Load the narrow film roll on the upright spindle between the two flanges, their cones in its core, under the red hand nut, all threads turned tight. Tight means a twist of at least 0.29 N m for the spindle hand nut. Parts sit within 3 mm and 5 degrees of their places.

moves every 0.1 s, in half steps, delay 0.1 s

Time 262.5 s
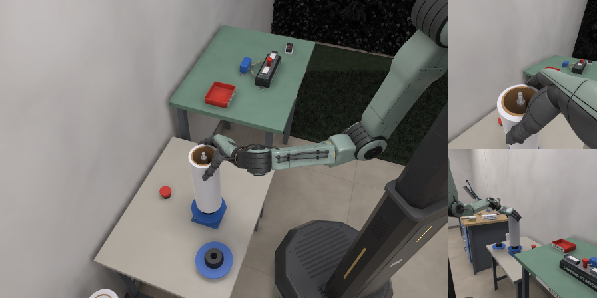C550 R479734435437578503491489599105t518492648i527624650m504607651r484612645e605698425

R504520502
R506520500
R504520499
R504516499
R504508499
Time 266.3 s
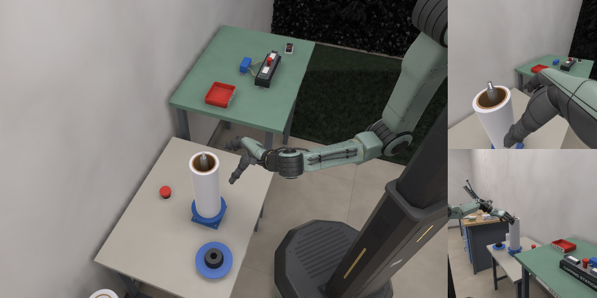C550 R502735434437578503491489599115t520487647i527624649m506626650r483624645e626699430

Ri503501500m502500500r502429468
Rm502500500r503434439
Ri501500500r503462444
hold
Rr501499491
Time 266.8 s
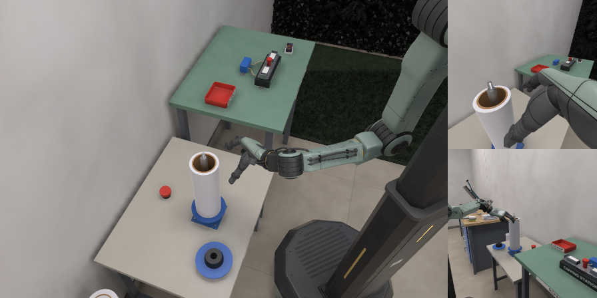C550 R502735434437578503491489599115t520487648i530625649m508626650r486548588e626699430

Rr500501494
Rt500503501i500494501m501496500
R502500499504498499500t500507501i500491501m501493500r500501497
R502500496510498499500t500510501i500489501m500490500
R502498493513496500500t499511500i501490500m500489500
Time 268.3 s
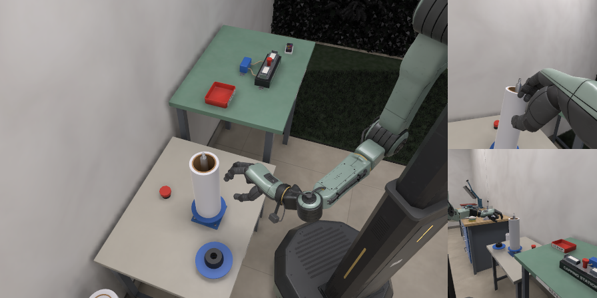C550 R505734404431569522461440570040t519525649i531584650m508584650r487548580e622700429

R508506414528472502500t500510500i500493500m500494500
R507508417528472502500t500511500i500494500m500494500
R505508424528474502500t500503499i500496499m500497499
R506508434527476501500t501513496i499490497m500490497r500500497
R504506446524480500500t500501500i500499500m500498500r500499500
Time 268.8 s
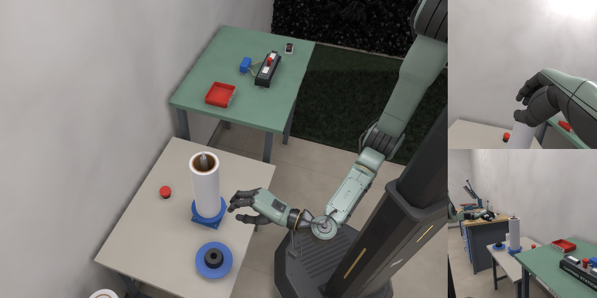C550 R507736384425562523450424542020t520535648i531574650m508575650r487548580e619699426

R502504459523482502500t500502500i500499500m500499500r500500501
R502504472521484503500t501510498i499497499m500497499r500500499
R503502485517486504500t500499501i500502501m500502501r500501501
R500502494513490502500i500503501m500502501
R499502498508494501500
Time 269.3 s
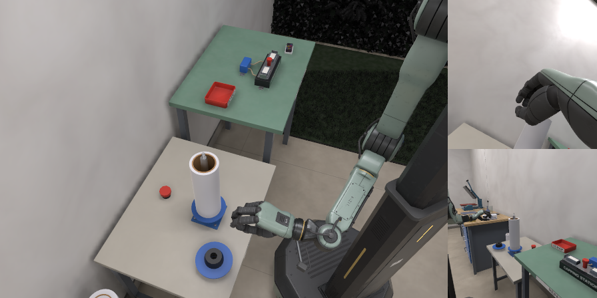C550 R507736375420555523448417519009t520543647i530571649m508572649r487549579e619699424

hold
R500500500500498500500
hold
hold
hold
hold
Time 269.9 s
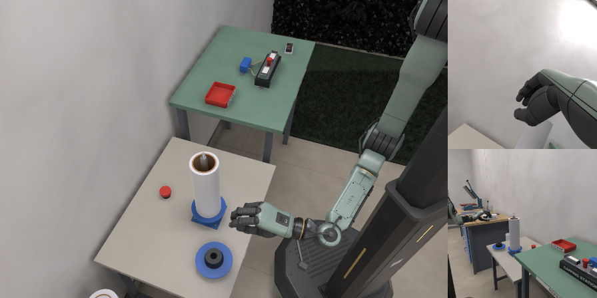C550 R507737375419555523447416515017t520538649i530574650m508574650r487549580e619699425

hold
R497500500
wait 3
R500502500
R500508500e500508500
R500514500e500516500
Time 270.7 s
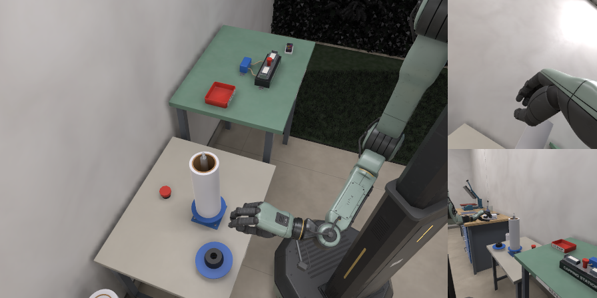C550 R507737375419555523447416515017t520538649i530574650m508574650r487549580e619699425

R500522500e501524502
R500530500e500532500
R500536500e500538500
R500542500e499540498
R500550500e497540497
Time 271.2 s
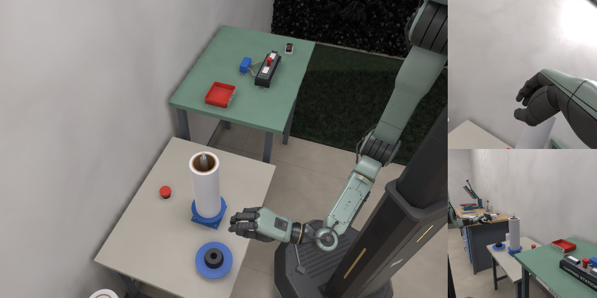C550 R507747375419555523447416515017t520538649i530574650m508574650r487549580e619709425

R500550500e497540497
R500544500e500540500
R500538500e501540502
R501538502e501540502
R501540502e500540500
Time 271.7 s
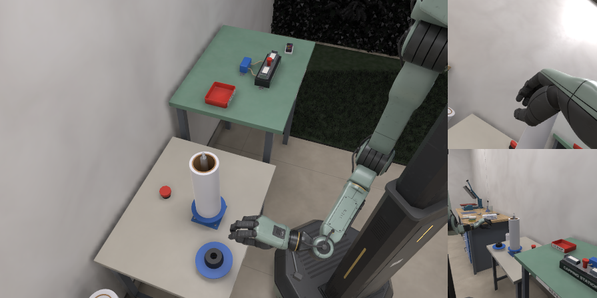C550 R507759375419555523447416515017t520538649i530574650m508574650r487549580e619720424

R500538500e500540500
R500540500e500540500
R500540500e500540500
R500538500e500540500
R500538500e500540500
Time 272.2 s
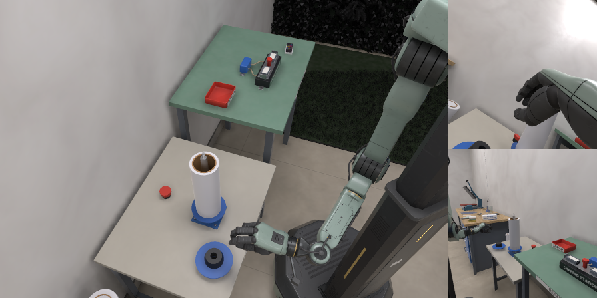C550 R507769375419555523447416515017t520538649i530574650m508574650r487549580e619729424

R500540500e500540500
R500540500e500540500
R500538500e500540500
R500540500e500540500
R502540499e500540500
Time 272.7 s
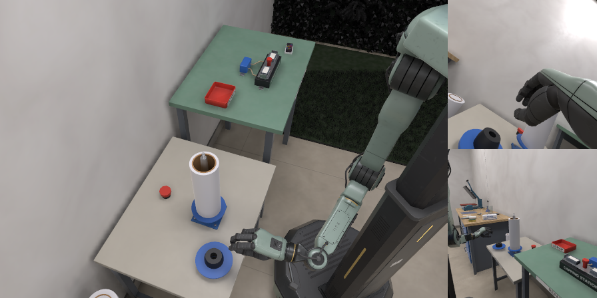C550 R507781375419555523447416515017t520538649i530574650m508574650r487549580e619742424

R502538499e500540500
R500540500e500540500
R500540500e500540500
R500540500e500540500
R500540500e500540500
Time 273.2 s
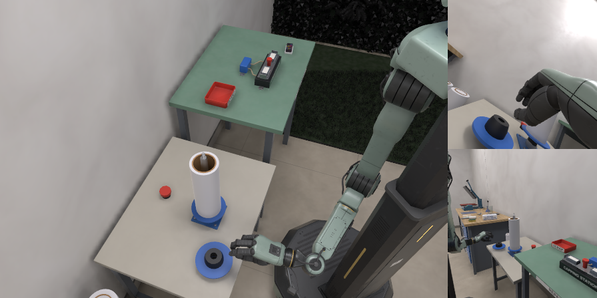C550 R507791375419555523447416515017t520538649i530574650m508574650r487549580e619751424

R500540500e500540500
R500538500e500540500
R500536500e501540502
R500538500e501540502
R500542500e500540500
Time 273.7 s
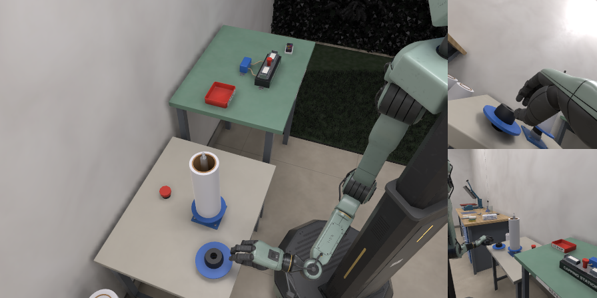C550 R507803375419555523447416515017t520538649i530574650m508574650r487549580e619764424

R500542500e500540500
R500538500e500540500
R500536500e501540502
R501534502e503540503
R501526502e504538505
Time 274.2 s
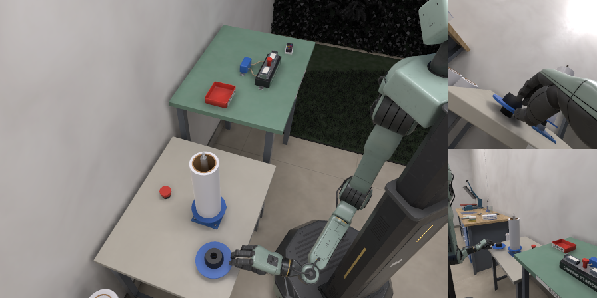C550 R507814375419555523447416515017t520538649i530574650m508574650r487549580e619775425

R500518500e503528503
R500510500e500514500
R500504500
hold
hold
R493502501
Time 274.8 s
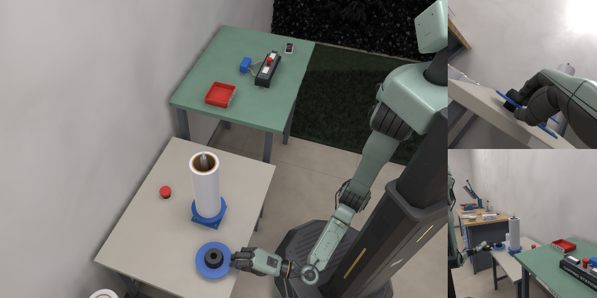C550 R507816375419555523447416515017t520538649i530574650m508574650r487549580e619779425

R487502500501500502500
R483502502
R480504504
R478504506
R480502504
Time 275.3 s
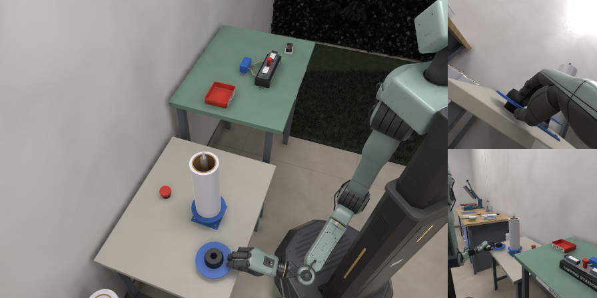C550 R503817375419554523448416515017t520538649i530574650m508574650r487549580e617779423

R483502504
R487502503
R494502502
hold
hold
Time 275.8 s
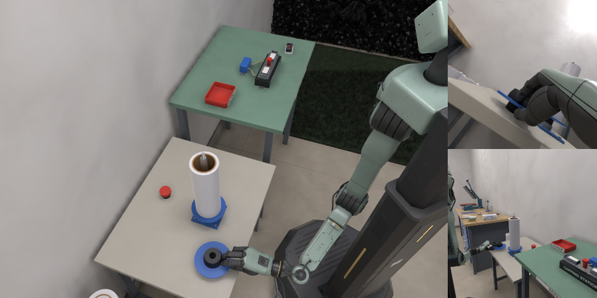C550 R499817376419554523448416515017t520538649i530574650m508574650r487549580e616779422

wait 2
Rt500504500i500496500m500496500
Rt500506500i500494500m500495500
Rm500495500
Rt500501500i500494500m500495500
Rt500506498i500496499m500497499r500500499
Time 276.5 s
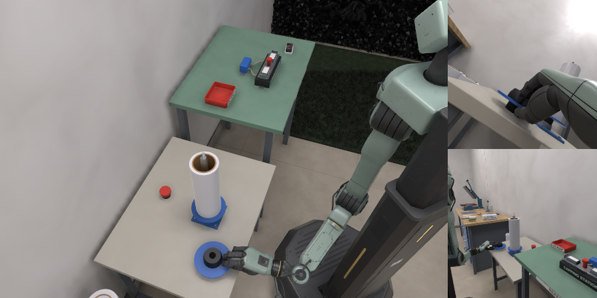C550 R499817376419554523448416515010t520541649i531570651m508570650r487549580e616779422

Rt502518494i498491497m499492496r500500497
Rt503530488i497486494m499488493r500500496
Rt504532486i497485493m499485492
Rt504531487i497484493m499484492r500500497
Rt503528488r500500497
Rt503527489m498483492r500500497
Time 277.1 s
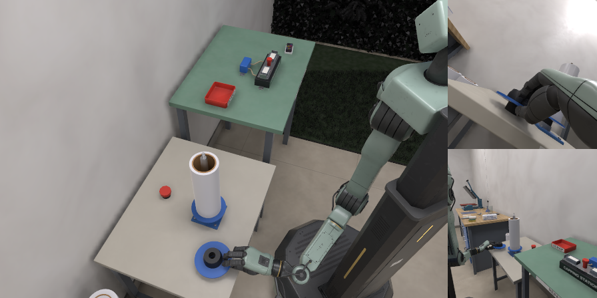C550 R499816376418553523449415515005t520546647i531568650m509570650r487549576e616779422

Rr500500497
Rr500501497
R498502501
R498496501r500501497
R498484501
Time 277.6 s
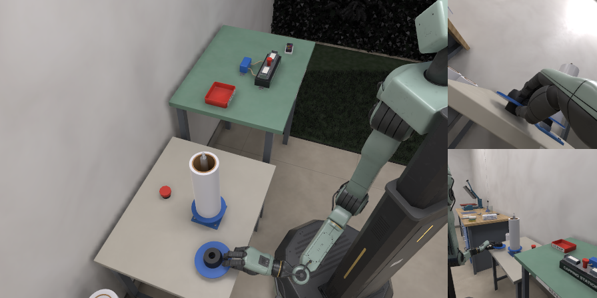C550 R499816376418553523449415514004t519546647i530568650m508570650r487550571e616779422

R498466501t504526489m499483491r500501497
R498452501500500497500
R500446500
R500446500t504522491i497483493r500501499
R500444500
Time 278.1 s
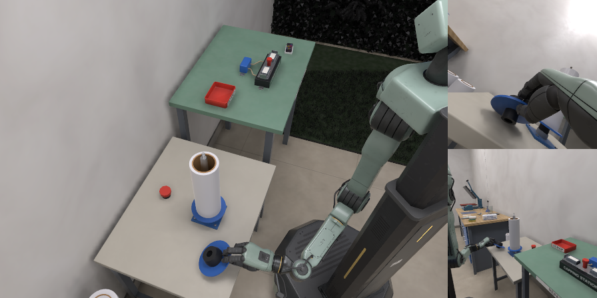C550 R499805376419554523447416514000t520550646i530568650m509569650r487551568e619779425

R500444500
R502446499
R502456499
R500470500
R500484500t503520492i497481492m498483491
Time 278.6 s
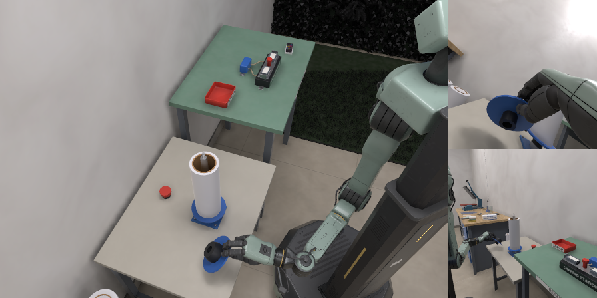C550 R499792376419555523447416514000t520550646i530569650m509569650r487552567e620779427

hold
hold
hold
R500496500502498496500
R498492501502498490500
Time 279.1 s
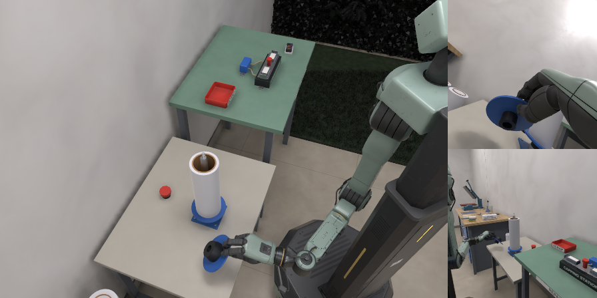C550 R499790376420555523447416514000t520550646i532568650m508569650r487552567e620779427

R496488501503498482500
R493484498502496475500
R490480498501492470500t503519492m499482489
R487480498501492467500
R483480499501490467500
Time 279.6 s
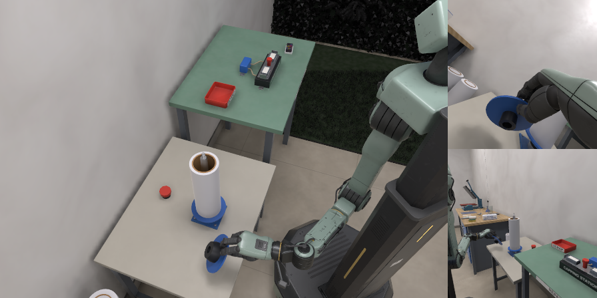C550 R498788376431569521431428510000t520550646i532568650m508569650r487552567e619779426

R479482497500488466500
R473484497501484465500
R468484493503482463500
R462486493504478465500
R458486491505474464500
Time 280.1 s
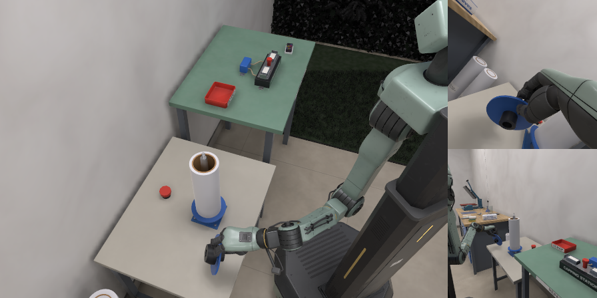C550 R492785375456588515411455500000t520550646i532568650m507569650r487552567e609778419

R452486491508470464500
R448486492511464464500
R448486495514462464500
R448486498515460466500
R449484499518460469500t504519493
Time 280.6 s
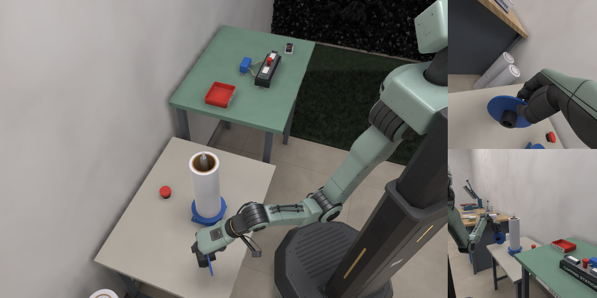C550 R480782373485598515406490469000t520549646i532567650m507568650r487552567e584770410

R452484502519460470500
R456482507520460472500
R459480511522458473500
R465476514523458475500t503522491m500485491
R469472516526460478500
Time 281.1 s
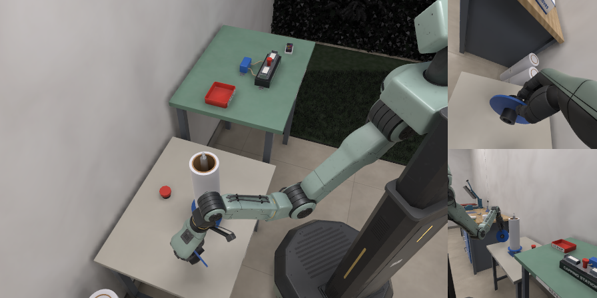C550 R467777375505594535430528434000t520547647i532566650m507567649r487552567e553748404

R474468519530460479500
R478464524531460481500
R481460524532460485500
R483456526533462490500
R484452524537462494500
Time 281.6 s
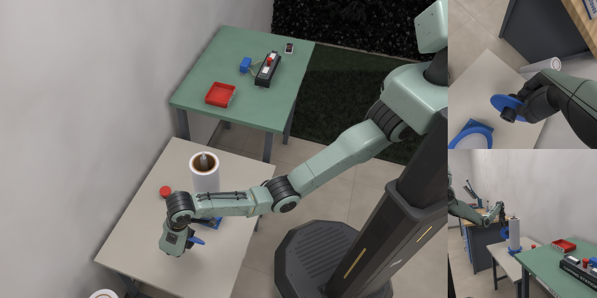C550 R460768383502578562466559427000t521547647i532566650m510566648r487552567e540730398

R484448524540462497500
R485444526543464500500
R486438523542466503500
R490432522543466507500
R494424518545468509500
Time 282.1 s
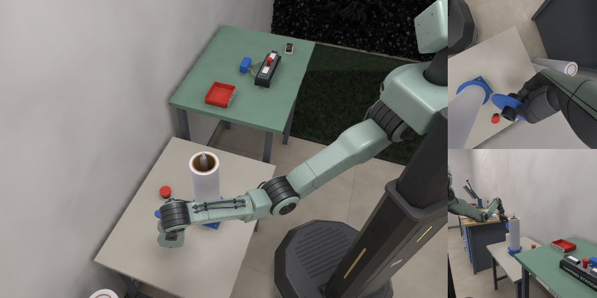C550 R455753390480553582487582444001t521547647i532566650m510566648r487552567e539725392

R503416519546470510500
R514410519546470510500
R531410523545474512500
R545410527542476514500
R557418532535480512500
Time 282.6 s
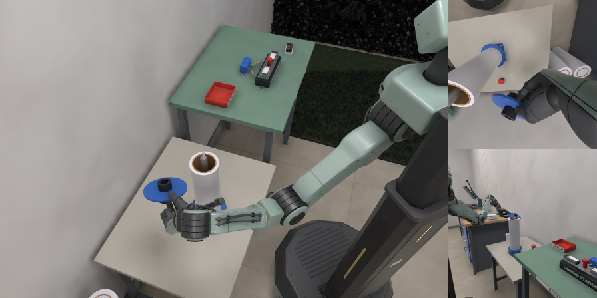C550 R457726397450512586491598481001t521546648i532566650m510566648r487552567e549735387

R564430537528486510500
R571444542525488510500
R577454550523488509500t503524491m496486493
R582462556519490507500
R586472563518490506500
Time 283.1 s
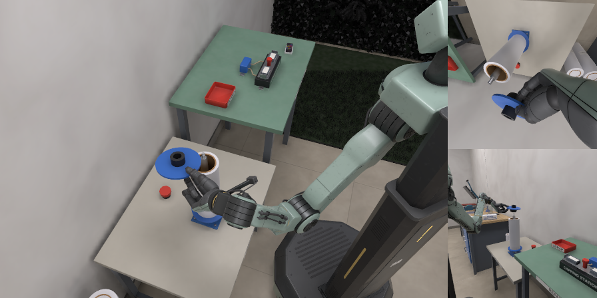C550 R475709408436489576485599502001t520546648i532566650m508566648r487552567e562750391

R582486564517490504500
R564502558515490503500
R542512546513490500500
R521516530509494498500
R507514515504498499500
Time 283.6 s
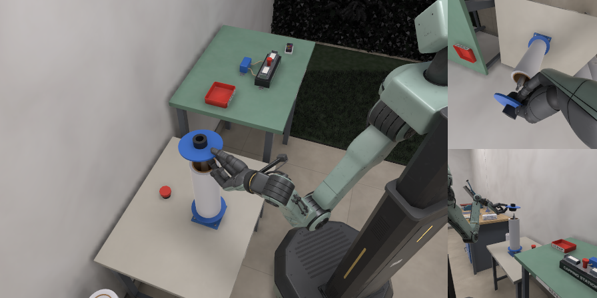C550 R490707421428480567483598512001t520545648i531566649m506565648r487552567e572761399

R502508506503500500500t504526489m500488493
hold
hold
R498502501501500502500
R498508504503500503500
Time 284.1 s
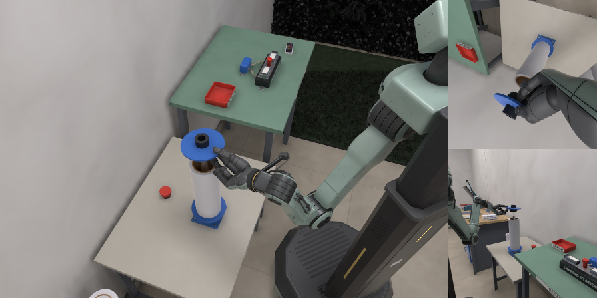C550 R491709423427479565484598514001t520545648i531566649m506566648r487552567e574763401

R497512505504500505500
R498514504504500505500
R500518503
R501524502
R501526502
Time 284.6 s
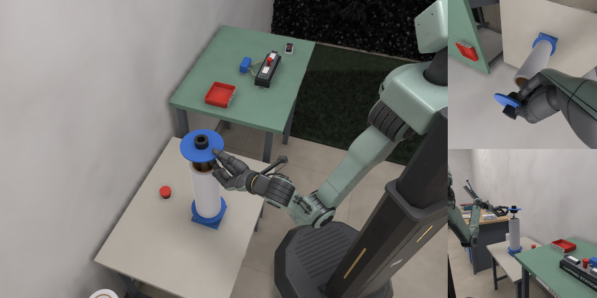C550 R491713424428476565482597516001t520545648i531566649m506566648r487552567e579766404

R500526500
R500526500t503526490i495483492m501488494
R500524500
R500524500
R501526502
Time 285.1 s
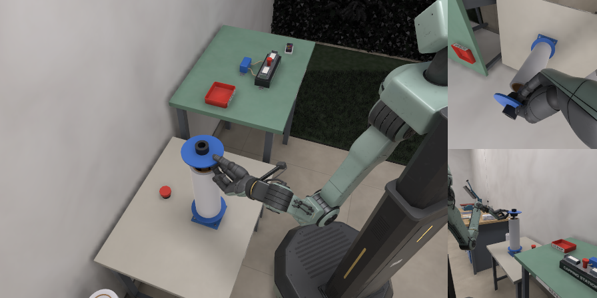C550 R490720424428476565482597516001t520545648i529566649m509566648r487552567e583769406

R501526502t503526489i499485493m498489494
R500526500
R498522501
R498518501
hold
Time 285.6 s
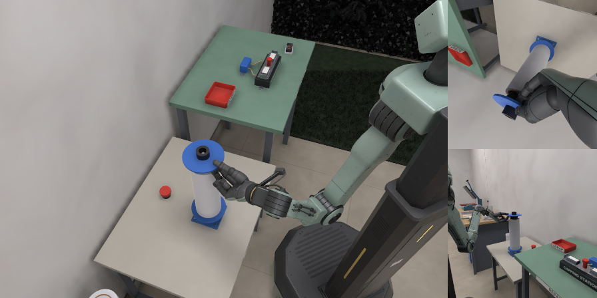C550 R491727424428475565481597516001t520545648i529565649m509565648r487552567e587771409

hold
hold
R498498501t502520492i498489495m499492496
Rt500507498i499496499m500497499
Rt500499500i500501500m500501500
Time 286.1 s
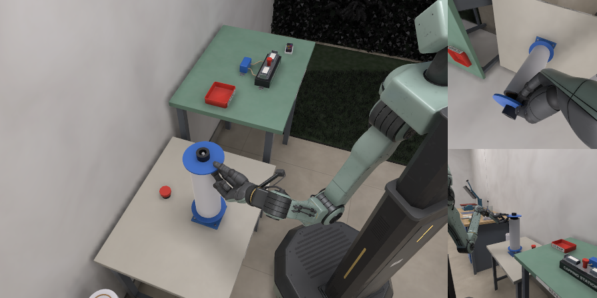C550 R491728423428476565482597516001t520545648i529565649m509566648r487552567e588771409

hold
Ri500501500m500501500
R500500503t500499500m500501500
Rt500497500i500503500m500504500
Rt500496500i500504500m500505500
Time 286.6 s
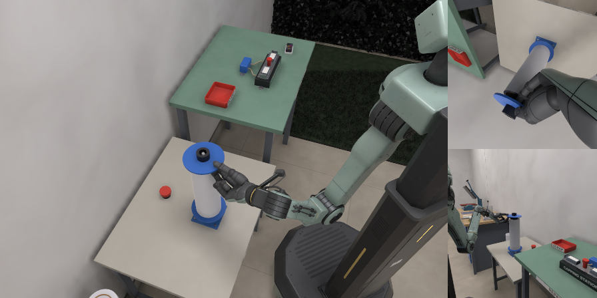C550 R491729424428475565482597516006t520542649i529568649m509567648r487552567e588771409

Ri500504499m500506500
Rt500499500
hold
R502502499i500499501m501504502
R503504497
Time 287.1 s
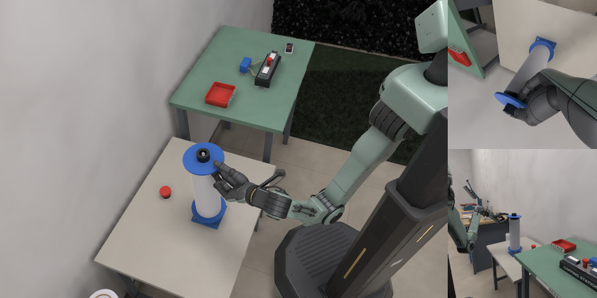C550 R491728423428475565481597516013t520539649i529572648m509571647r487552567e588771409

R505508496i500498500
R506512495
R505514496i500498499m500502501
R503516497i500498499m500501501
R502516499
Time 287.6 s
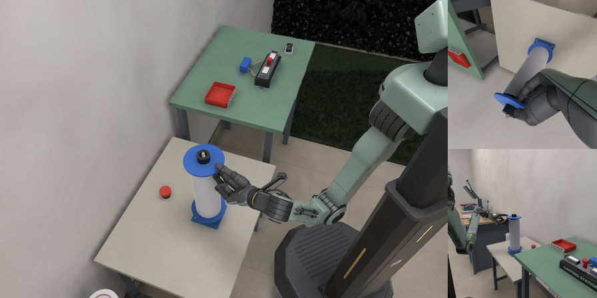C550 R492732422428475565481597516013t520539649i529570649m509573649r487552567e591773410

R500514500m500499500
R500514500m500498499
R502512499m500498499
Ri500501501
Rm500499500
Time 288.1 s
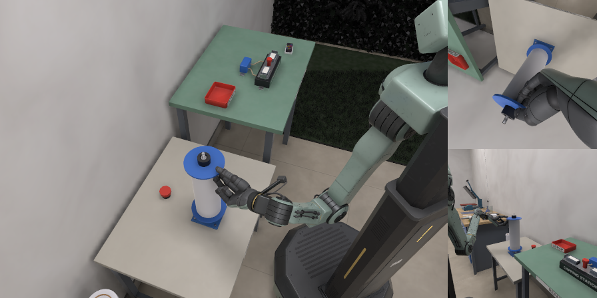C550 R492735422428475565481597516012t520539649i529569648m509572648r487552567e593773411

hold
Ri500502501
hold
R505500496
R512498490i500502500
R524494479
R533492471i501501500m499501501r500498505
R538490467t500499500i501502500m499502501r500498506
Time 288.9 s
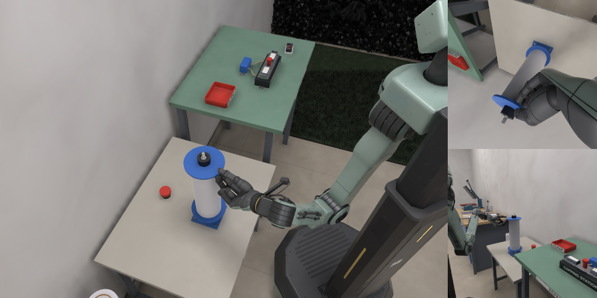C550 R495734419428475565482597516012t520539649i529571649m509571648r487552567e594773410

R535490467i501502501m499502501r500499506
R526494475r500499507
R517496486m500501501r500499506
Rr500499505
R502500499
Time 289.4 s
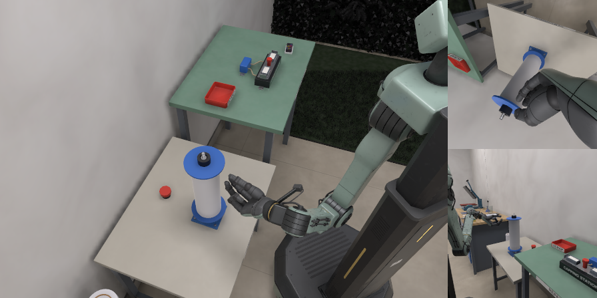C550 R503733412428475565482597516015t520539649i530573650m508573649r487549577e596774407

hold
Rr500500501
Rt500498500i500502500m500502500
R499498498496502501500t500495500i500505500m500505500
R497498497490506504500t500492500i500509500m500509500
R493498492484512506500t500490500i500510500m500511500
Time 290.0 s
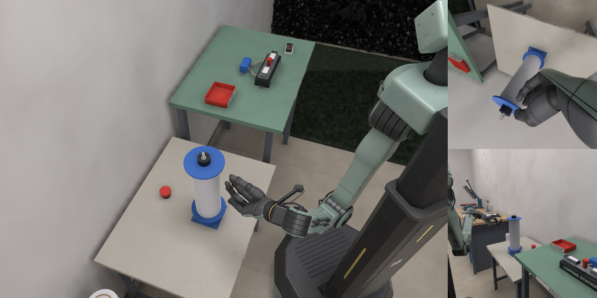C550 R504732412428476565481597515019t520537649i530575650m508575650r487549580e596773407

R483500486475516508500t500489500i500511500m500511500
R462498477467520510500t500488500i500511500m500511500
R440496473464522513500t500488500i500511500m500511500
R414496471458526513500t500490500i500509500m500509500
R394494475455526512500
